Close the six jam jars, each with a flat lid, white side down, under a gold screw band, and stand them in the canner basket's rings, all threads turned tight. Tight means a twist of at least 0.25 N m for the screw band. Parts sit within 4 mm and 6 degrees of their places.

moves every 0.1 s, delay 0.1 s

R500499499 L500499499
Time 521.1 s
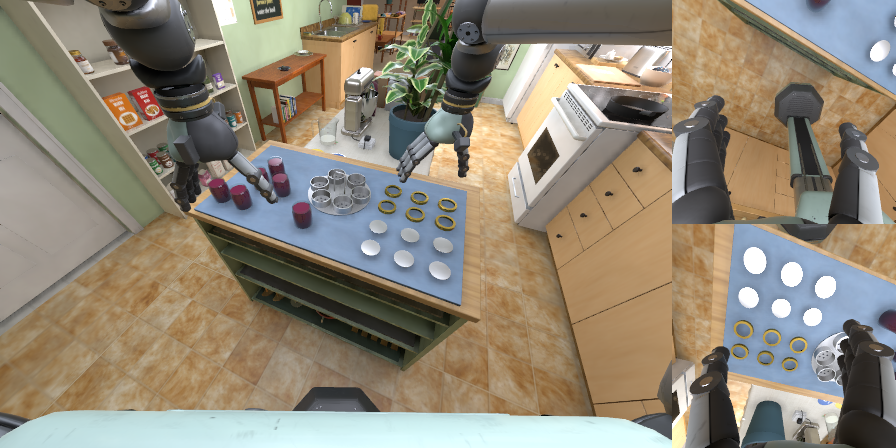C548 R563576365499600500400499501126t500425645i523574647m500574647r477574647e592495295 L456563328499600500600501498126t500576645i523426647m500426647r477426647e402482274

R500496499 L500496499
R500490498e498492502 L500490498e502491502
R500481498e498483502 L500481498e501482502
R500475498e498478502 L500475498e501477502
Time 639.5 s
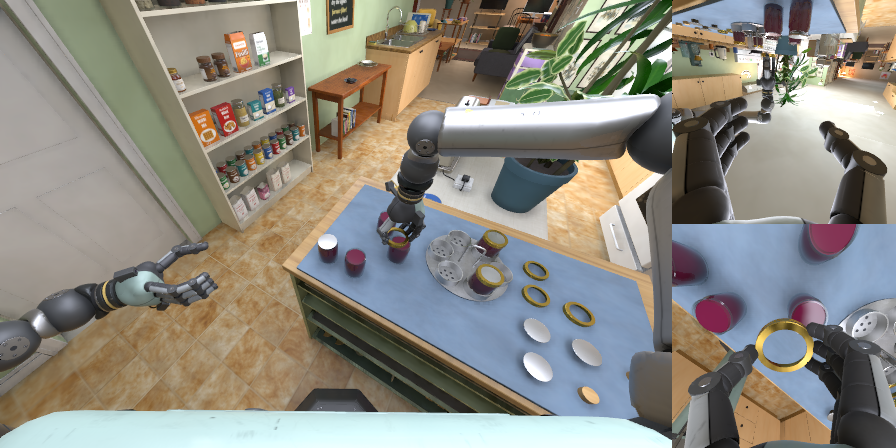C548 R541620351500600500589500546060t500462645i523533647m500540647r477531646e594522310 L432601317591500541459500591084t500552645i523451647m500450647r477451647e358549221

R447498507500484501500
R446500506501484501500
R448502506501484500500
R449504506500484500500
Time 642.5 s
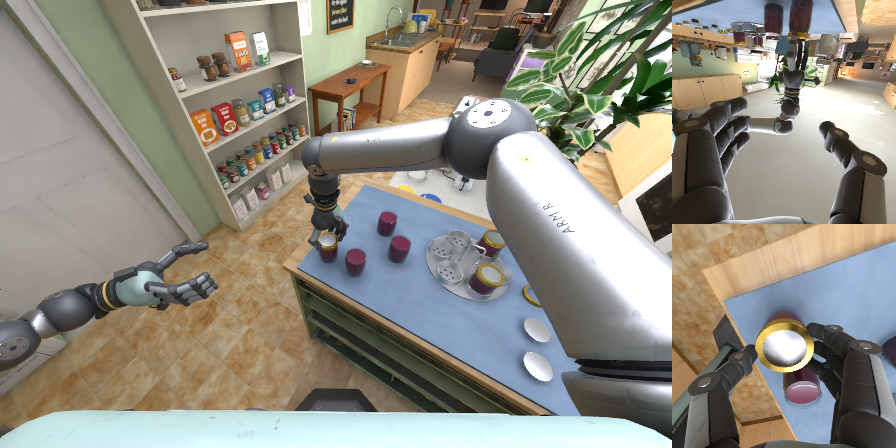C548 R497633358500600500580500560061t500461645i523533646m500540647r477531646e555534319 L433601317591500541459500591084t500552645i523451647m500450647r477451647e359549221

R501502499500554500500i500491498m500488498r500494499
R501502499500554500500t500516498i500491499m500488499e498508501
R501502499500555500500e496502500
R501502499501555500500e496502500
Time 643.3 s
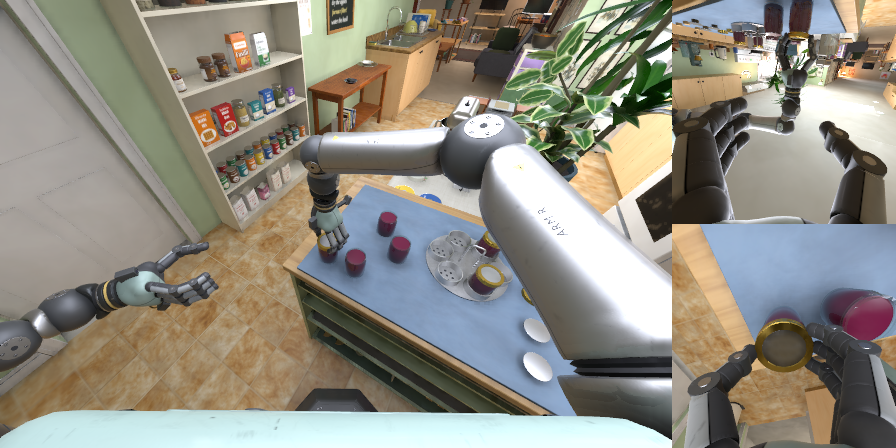C548 R497634359501600500556499417061t500461645i523533646m500539646r477531646e555538320 L433601317591500541459500591084t500552645i523451647m500450647r477451647e359549222

R502502499500554500500e498503500
R502502499500555500500e498502500
R503503499501555500500e498501500
R503502499501555500500e498501500
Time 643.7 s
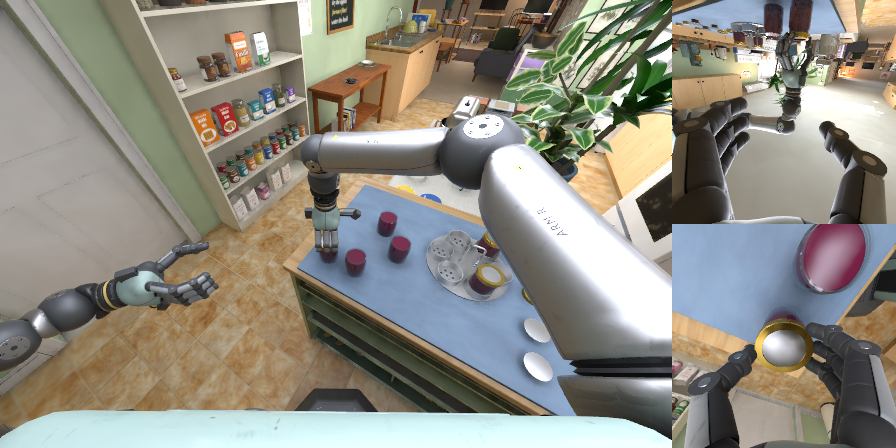C548 R497634359500600499480499402061t500460645i523533646m500539646r477531646e555537320 L433601317591500541459500591084t500552645i523451647m500450647r477451647e359549221

R503502499500555500500e499502500
R503503499500555500500t500513498i500494499m500491499r500496499e500506501
R503503498500555500500t500504500i500498500m500497500r500499500e500502500
R503503498500556500500t500501500i500499500m500499500e499502500
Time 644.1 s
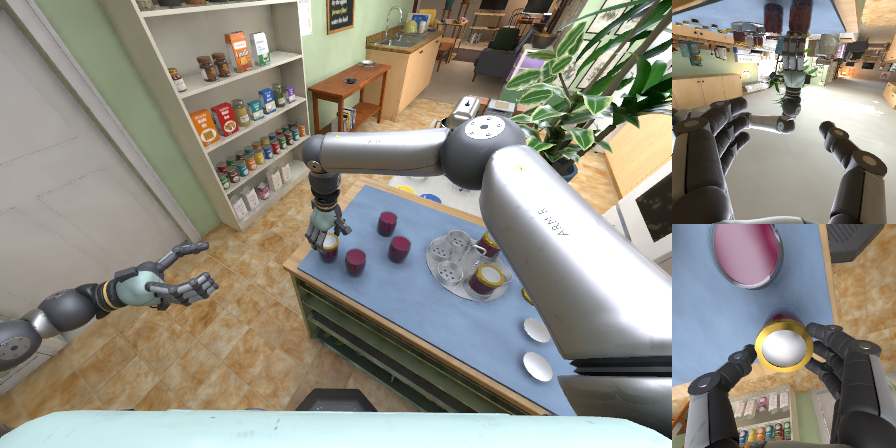C548 R497634359499600499415499447062t500460645i523533646m500540646r477531646e555537320 L433601317591500541459500591084t500552645i523451647m500450647r477451647e359549221

R503502498500555499500t500501500i500499500m500499500r500499500e499502500
R503502498500556499500i500499500m500499500r500499500e498502500
R503503497501556499500t500503500e501506501
R503503497501555500500t500507499i500497500m500496500r500497500e501505501
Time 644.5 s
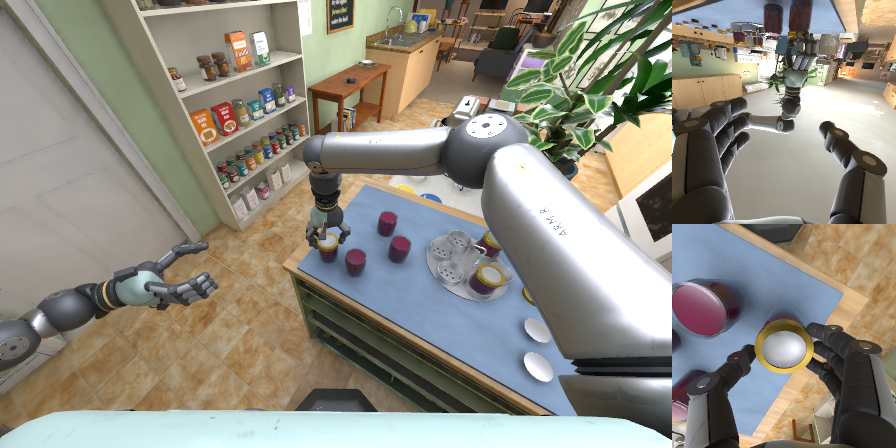C548 R498635359500600500403500525064t500459645i523534646m500540646r477532646e556538320 L433601317591500541459500591084t500552645i523451647m500450647r477451647e359549221

R503503498500555500500t500511499i500495500m500494500r500495500e498502500
R502502498500555500500e498503500
R501503498500555500500
R501504498500552500500t500511499i500494499m500493500r500494499e499512501
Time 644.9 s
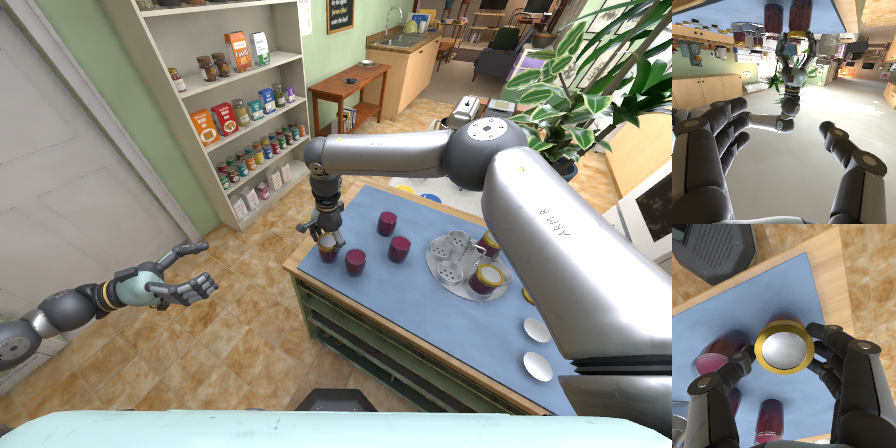C548 R498635359499600500451500587062t500460645i523533647m500540647r477532647e557540320 L433601317591500541459500591084t500552645i523451647m500450647r477451647e359549221

R501504498500542500500t500520496i500490498m500488499r500489498e499509501
R501504498500528500500t500528493i500486497m500484498r500486497e497502500
R501504498500515500500i500486497r500486497e495498499
Rt500529493i500485497m500484498r500485497e495499499
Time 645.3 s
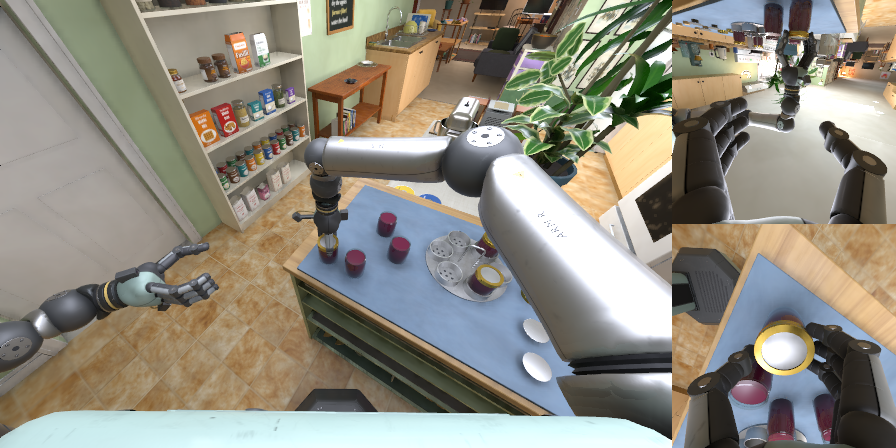C548 R498635359499600500493500600061t500461644i523533646m500539646r477531646e557540320 L433601317591500541459500591084t500552645i523451647m500450647r477451647e359549221

Rt500528493
hold
R501502498500498500500
R501497498500487500500
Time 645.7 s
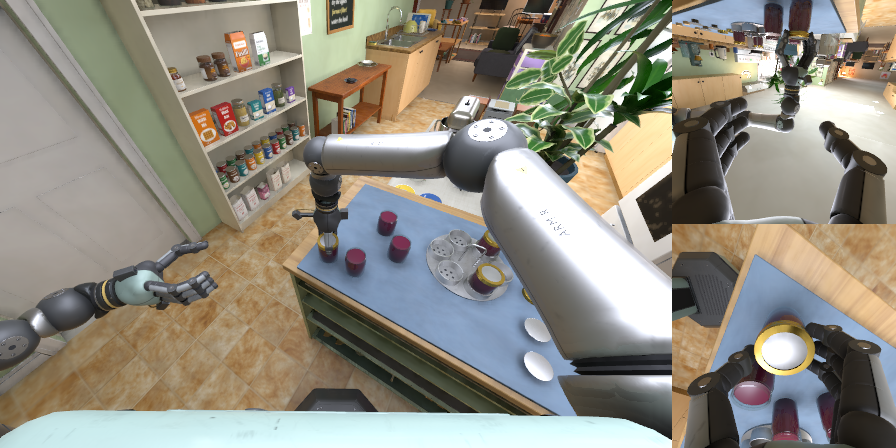C548 R498635358500600500491500600061t500461644i523533646m500539646r477531646e557539320 L433600317591500541459500591084t500552645i523451647m500450647r477451647e359549221

R501491498499474500500
R501483498500463500500
R502476498500455500500
R503473497500452500500e498472495
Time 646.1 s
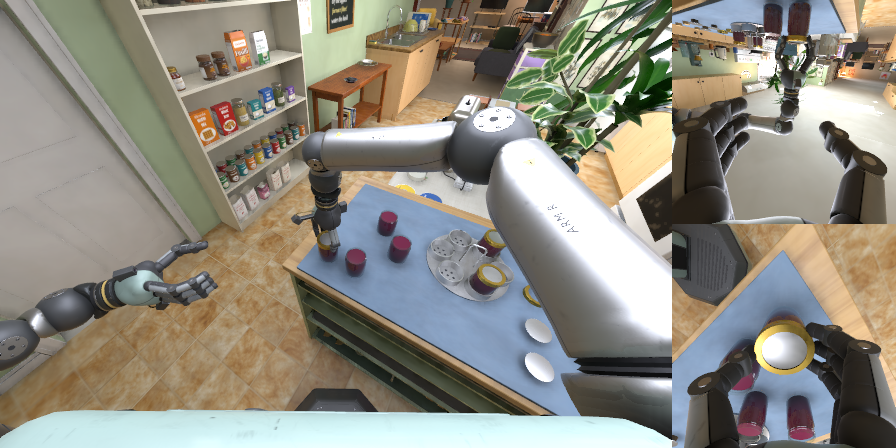C548 R498629358500600500445500583061t500461644i523533646m500540647r477531646e557532318 L433600317591500541459500591084t500552645i523451647m500450647r477451647e359549220

R503473495500451501500e498470494
R504475495499451501500e499472493
R504476495499450500500e498475492
R504476495500451500500e497474491
